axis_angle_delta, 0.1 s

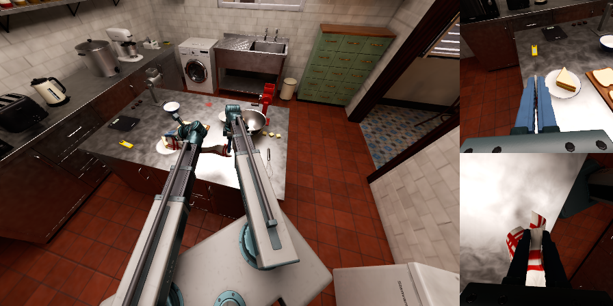R 535 -320 202, -13 16 -98, -85 48 20, 17. L 695 -40 322, 72 50 -47, 57 -82 0, 3. Camera 28 -39 891, 54 -31 -78, -49 -87 0

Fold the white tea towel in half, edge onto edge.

right position: -2.7 0.7 0.0; rotation: -0.81 0.53 -0.27 9.4; gripper: 0.0
left position: 0.0 0.4 -4.0; rotation: -0.51 0.81 0.28 12.4; gripper: 0.0
